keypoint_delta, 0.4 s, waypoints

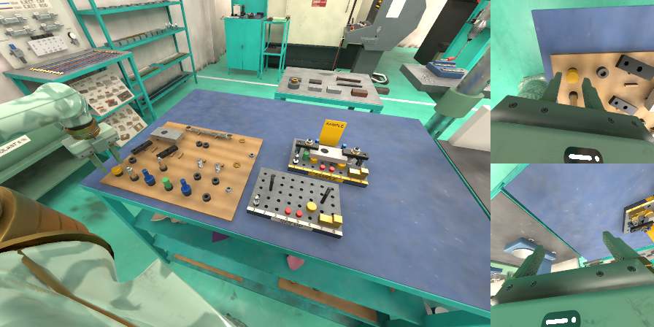R 497 264 130, 26 87 41, -84 -1 54, 110. L -427 405 398, 0 100 0, 53 0 84, 40. Base. Camera 1323, 0 71 70, 100 0 0

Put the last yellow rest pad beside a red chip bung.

R500500500 L502522501 B500500500
